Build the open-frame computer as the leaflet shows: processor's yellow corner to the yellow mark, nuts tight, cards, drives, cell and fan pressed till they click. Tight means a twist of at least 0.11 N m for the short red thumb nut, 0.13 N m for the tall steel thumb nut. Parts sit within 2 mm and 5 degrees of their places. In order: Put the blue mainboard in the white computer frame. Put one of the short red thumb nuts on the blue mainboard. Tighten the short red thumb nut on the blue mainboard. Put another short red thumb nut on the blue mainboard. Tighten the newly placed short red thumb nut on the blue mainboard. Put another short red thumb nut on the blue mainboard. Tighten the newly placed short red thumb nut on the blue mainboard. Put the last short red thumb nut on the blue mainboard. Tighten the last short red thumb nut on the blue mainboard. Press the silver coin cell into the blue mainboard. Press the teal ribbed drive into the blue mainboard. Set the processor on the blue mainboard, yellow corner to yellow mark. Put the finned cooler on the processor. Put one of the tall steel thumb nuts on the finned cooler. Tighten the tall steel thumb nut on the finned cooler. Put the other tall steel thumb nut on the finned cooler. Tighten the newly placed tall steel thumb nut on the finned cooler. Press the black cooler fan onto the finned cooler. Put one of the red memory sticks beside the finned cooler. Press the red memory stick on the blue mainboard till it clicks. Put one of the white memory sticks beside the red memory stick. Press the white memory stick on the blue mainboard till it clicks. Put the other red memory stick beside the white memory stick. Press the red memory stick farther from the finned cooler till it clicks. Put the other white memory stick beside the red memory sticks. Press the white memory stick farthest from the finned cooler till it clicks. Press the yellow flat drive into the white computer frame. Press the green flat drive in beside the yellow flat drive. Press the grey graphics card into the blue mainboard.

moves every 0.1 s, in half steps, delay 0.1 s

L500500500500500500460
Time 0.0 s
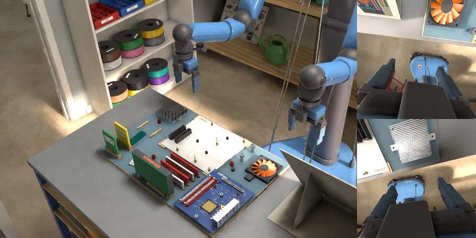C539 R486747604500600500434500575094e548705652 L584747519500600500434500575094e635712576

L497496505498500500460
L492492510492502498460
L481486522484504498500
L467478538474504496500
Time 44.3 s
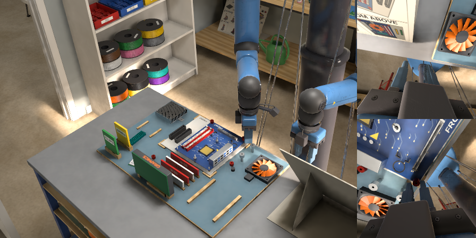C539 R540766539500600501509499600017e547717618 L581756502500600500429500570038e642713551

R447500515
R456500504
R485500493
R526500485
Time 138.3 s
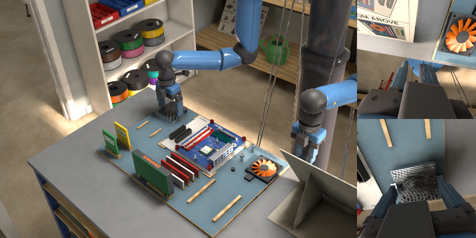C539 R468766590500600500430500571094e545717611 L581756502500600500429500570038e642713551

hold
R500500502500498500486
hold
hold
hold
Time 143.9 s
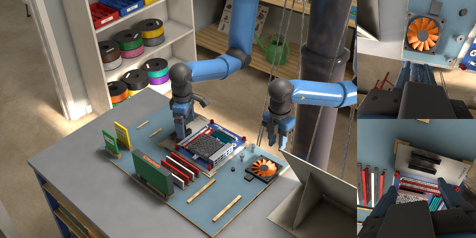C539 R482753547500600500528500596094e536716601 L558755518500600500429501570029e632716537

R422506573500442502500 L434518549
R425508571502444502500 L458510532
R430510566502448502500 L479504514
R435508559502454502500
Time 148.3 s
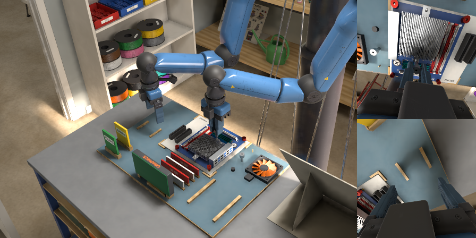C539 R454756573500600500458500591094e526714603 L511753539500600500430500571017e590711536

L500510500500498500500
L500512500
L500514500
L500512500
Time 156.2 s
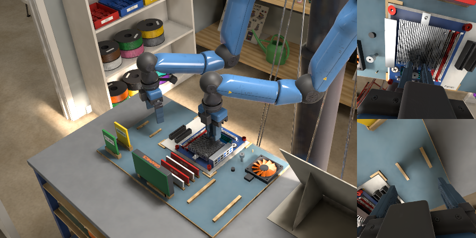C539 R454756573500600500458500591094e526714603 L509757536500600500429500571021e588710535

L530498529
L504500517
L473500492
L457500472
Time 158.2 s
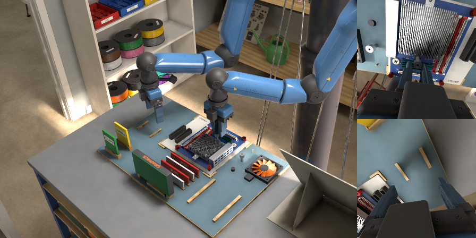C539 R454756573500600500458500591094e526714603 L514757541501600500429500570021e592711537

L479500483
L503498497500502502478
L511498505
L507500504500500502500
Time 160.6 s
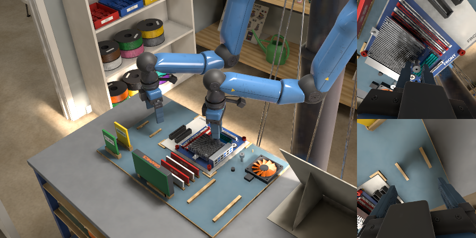C539 R454756573500600500458500591094e526714603 L511755539500600500529500596023e590711536

L532476468500466500500
L552496450500448500500
L566512435500434500500
L566522433500432500500
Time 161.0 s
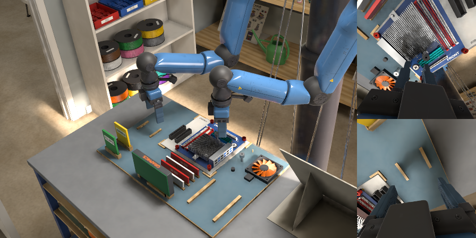C539 R454756573500600500458500591094e526714603 L518751532500600500504500600029e595713534

L559528439498440498500
L542532460498458498500
L523530481500476500500
L508518492
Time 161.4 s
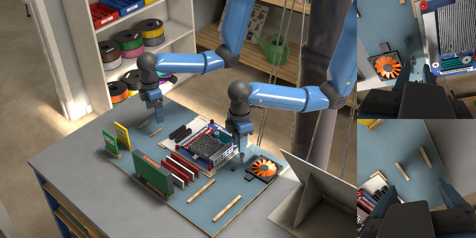C539 R454756573500600500458500591094e526714603 L530757519500600500462500592029e607715532

L500506498498498500500
hold
L500498500
L502500498
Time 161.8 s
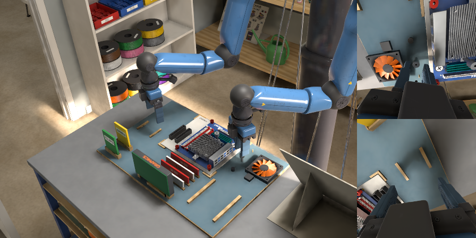C539 R454756573500600500458500591094e526714603 L531759518500600500457500590029e608716532

L502512500
L500524502
L502528502
L502526500
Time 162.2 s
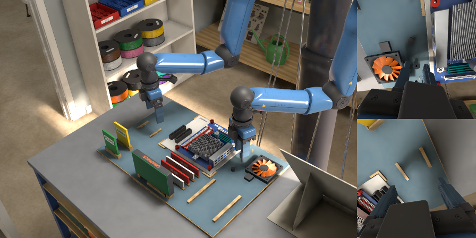C539 R454756573500600500458500591094e526714603 L531762518500600500458500591029e609716532

hold
L500504500
hold
L500500500500502500480
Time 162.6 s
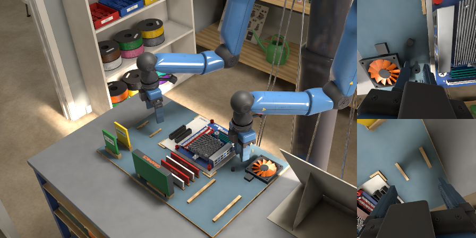C539 R454756573500600500458500591094e526714603 L532765518500600500458500591029e610716532

hold
hold
hold
hold
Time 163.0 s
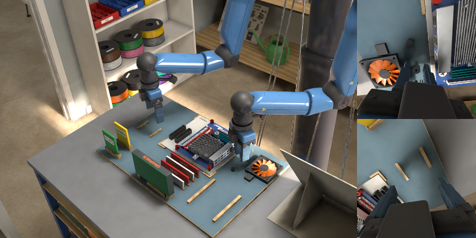C539 R454756573500600500458500591094e526714603 L532765518500600500458500591022e610716532

hold
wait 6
L502498502
hold
hold
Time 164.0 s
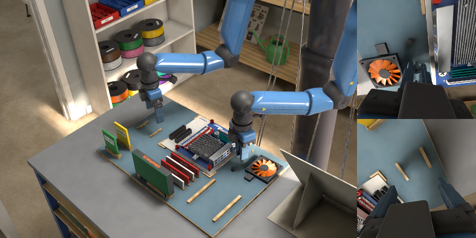C539 R454756573500600500458500591094e526714603 L532765518500600500458500591016e610716532

L502482500
L500464500
L492450492
L475442482
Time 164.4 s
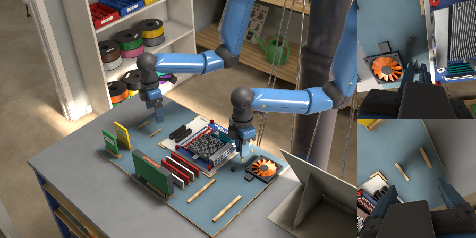C539 R454756573500600500458500591094e526714603 L532761518500600500458500591016e609716532

L446446465
L420456455
L404462464
L397466485
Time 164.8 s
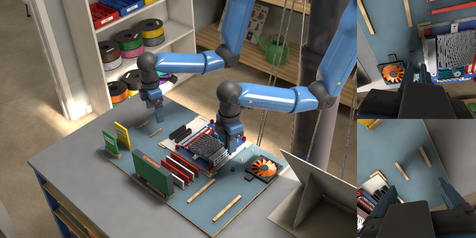C539 R454756573500600500458500591094e526714603 L518749511500600500458500591016e596713529

L397476514
L403488538
L424508545
L449526538
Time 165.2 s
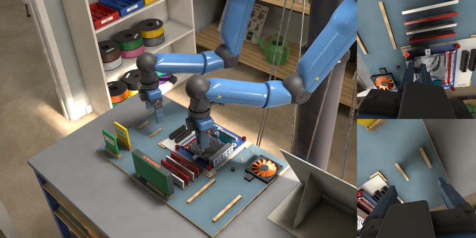C539 R454756573500600500458500591094e526714603 L498745513501600500458501591016e575703527

L474536523
L492536508
L500522500
L502506500
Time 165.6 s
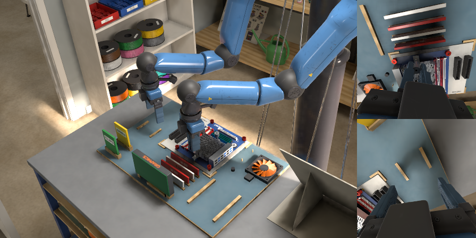C539 R454756573500600500458500591094e526714603 L491752519500600500458500591016e570700528

hold
hold
L500504500500498500500
L500510498
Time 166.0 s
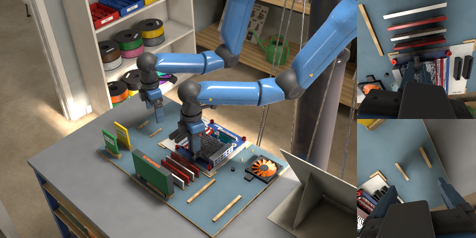C539 R454756573500600500458500591094e526714603 L491753519500600500458500591016e570700528

L500512498
L500512500
L500514500
L500512502
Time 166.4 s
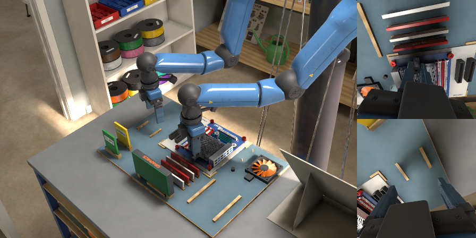C539 R454756573500600500458500591094e526714603 L491756519500600500458500591016e570700528

L500506500
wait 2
L502502502500500500510
L502502502500500500505
hold
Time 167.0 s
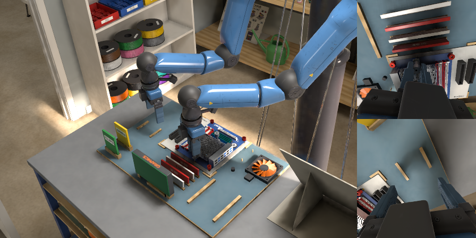C539 R454756573500600500458500591094e526714603 L491757519500600500458500591016e570700528

hold
L500500500
hold
hold
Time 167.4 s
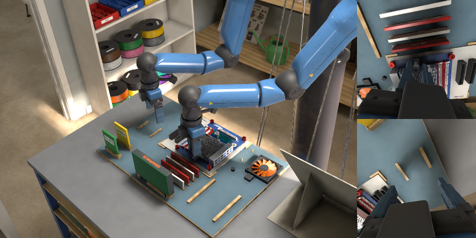C539 R454756573500600500458500591094e526714603 L491757519500600500458500591021e570700528

hold
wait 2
L493500494
L479500485
L494498490
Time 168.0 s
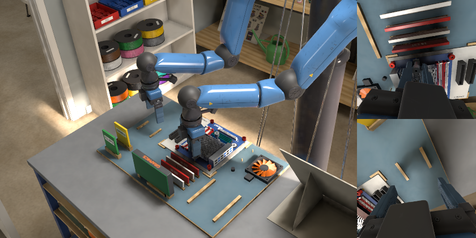C539 R454756573500600500458500591094e526714603 L491757519500600500458500591021e570700528

L537498510
L552500522
L532500522
L490500508
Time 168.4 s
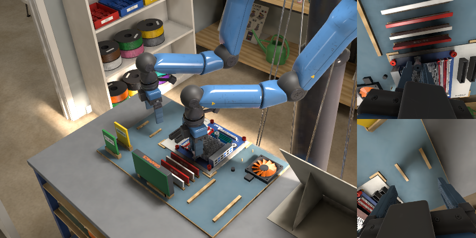C539 R453757573500600500458500591094e526714603 L494757520500600500458500591021e574703529

L445500488
L441500479
L470500479
L512500492
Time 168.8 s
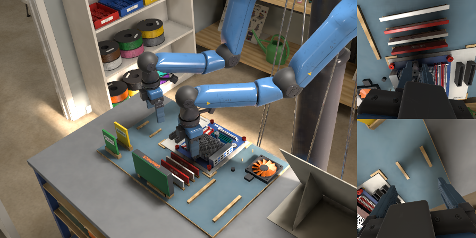C539 R455756573500600500458500591094e526714603 L488757518501600500457501590021e566697528

L557498513
L560496524
L532498522
L488500508
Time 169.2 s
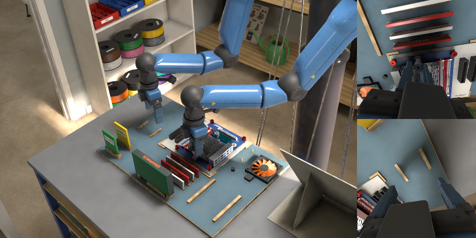C539 R454756573500600500458500591094e526714603 L494757520500600500458500591021e574703529

L443502487
L440502476
L467500480
L513498495
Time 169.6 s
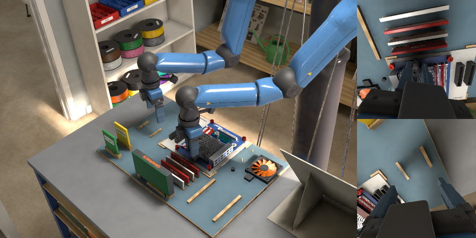C539 R454756573500600500458500591094e526714603 L488757518501600500457500590021e567697528

L559498513
L563498522
L532498522
L486500507
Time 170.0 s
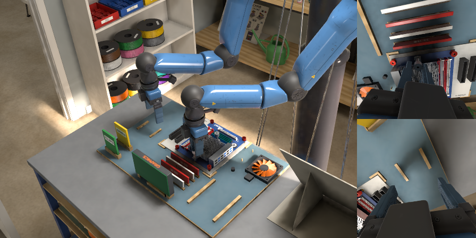C539 R454756573500600500458500591094e526714603 L494757520500600500458500591021e574703529

L441502487
L440502476
L467498480
L513498495
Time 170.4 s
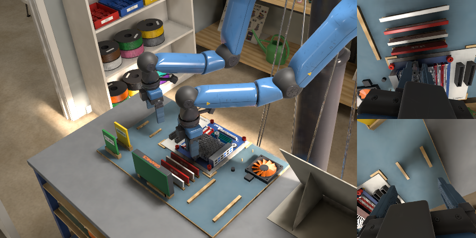C539 R454756573500600500458500591094e526714603 L488757518501600500457501590021e567697528

L559498513
L563498522
L530498521
L484500507
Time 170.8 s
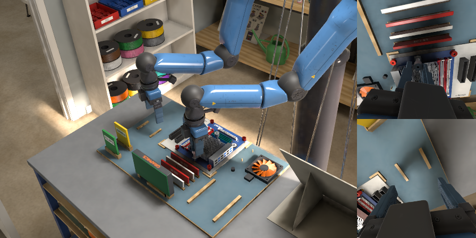C539 R454756573500600500458500591094e526714603 L494757520500600500458500591021e574703529

L441502489
L439502478
L469498481
L514498493
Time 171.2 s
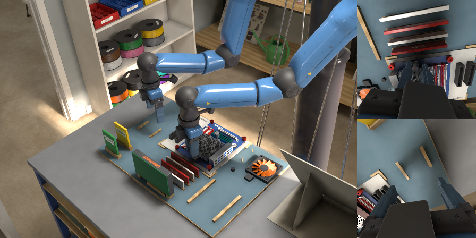C539 R455756573500600500458500591094e526714603 L489757518501600500457501590022e567697528

L557498513
L560498524
L532498522
L488500508
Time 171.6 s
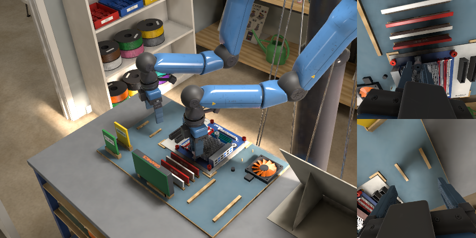C539 R454756573500600500458500591094e526714603 L494757520500600500458500591021e574703529

L449502491
L445502481
L467500484
L490498490
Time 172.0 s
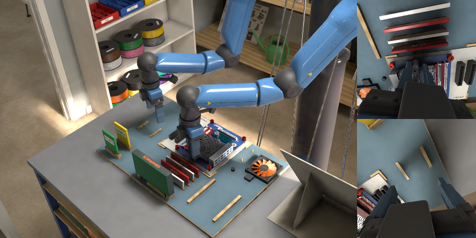C539 R454756573500600500458500591094e526714603 L489757518501600500457501590021e567698528

hold
hold
hold
hold
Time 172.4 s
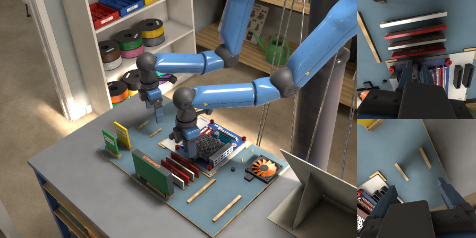C539 R454756573500600500458500591094e526714603 L487757517500600500458500591021e566697527

hold
hold
L498500500
hold
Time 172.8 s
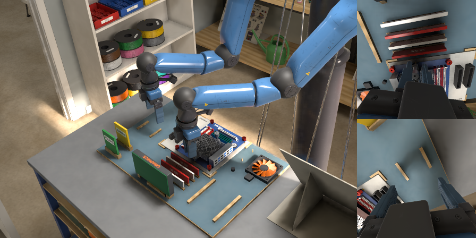C539 R454756573500600500458500591094e526714603 L487757517500600500458500591021e566697527

L500500500
hold
hold
L502500498
L511500498
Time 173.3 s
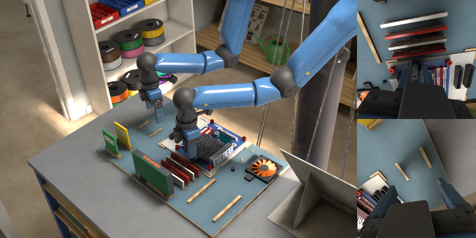C539 R454756573500600500458500591094e526714603 L487757517500600500458500591021e566697527

L533498507
L550498515
L537500518
L509500514
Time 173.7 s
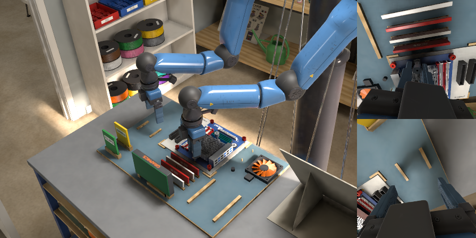C539 R454756573500600500458500591094e526714603 L492757519499600500458500591022e572702528

L473500502
L450500487
L463498482
L491498486
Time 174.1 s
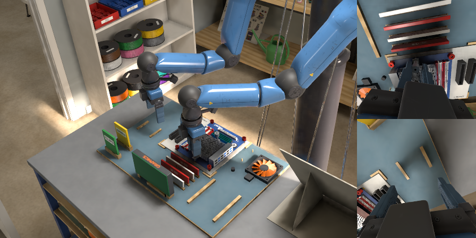C539 R455756573500600500458500591094e526714603 L490757519501600500457501590021e568699528

L527498500
L550498513
L539498519
L509500514
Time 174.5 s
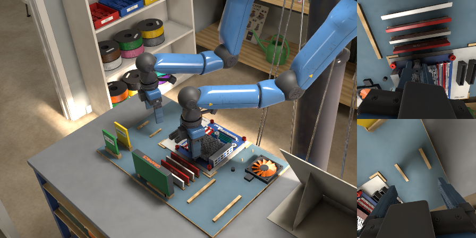C539 R453757573500600500458500591094e526714603 L492757519500600500458500591021e572702528

L471500502
L448500486
L461500483
L493500486
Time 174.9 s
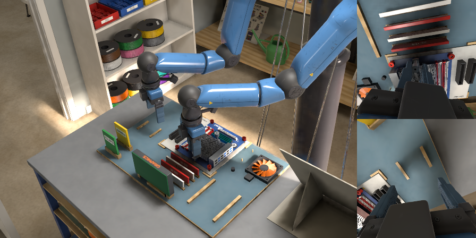C539 R455756573500600500458500591094e526714603 L490757519501600500457501590021e568698528

L529498498
L550498513
L539500519
L511500515
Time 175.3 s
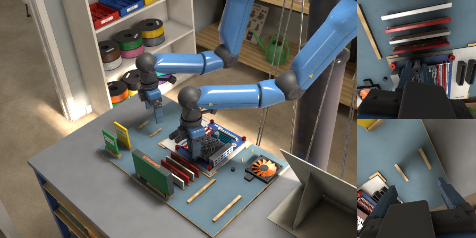C539 R453757573500600500458500591094e526714603 L492757519500600500458500591021e572702528

L473500502
L449500489
L461500483
L487498485
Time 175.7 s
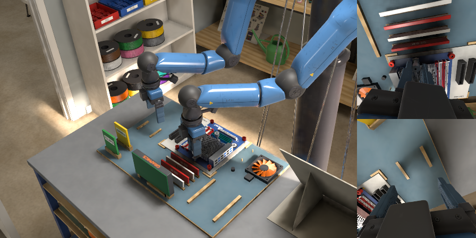C539 R455756573500600500458500591094e526714603 L490757519501600500457501590022e568699528

L525498497
L550498513
L539500519
L511500517
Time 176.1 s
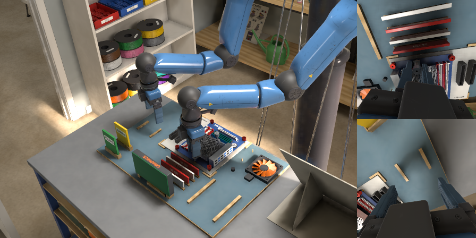C539 R453757573500600500458500591094e526714603 L492757519500600500458500591021e572701528

L477500503
L457500490
L474500490
L499498496502500500478
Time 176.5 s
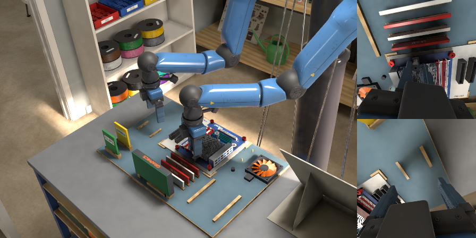C539 R455756573500600500458500591094e526714603 L491757519500600500457500590022e569699528

L510500500
hold
hold
hold
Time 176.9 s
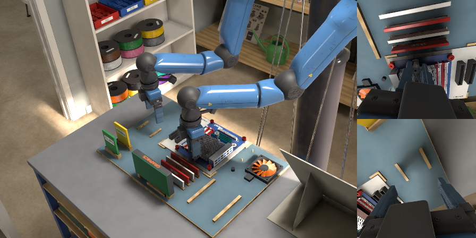C539 R454756573500600500458500591094e526714603 L491757519500600500457500590019e570700528

hold
L502498502500508500500
L502498502500546500500
L502498502500578500500
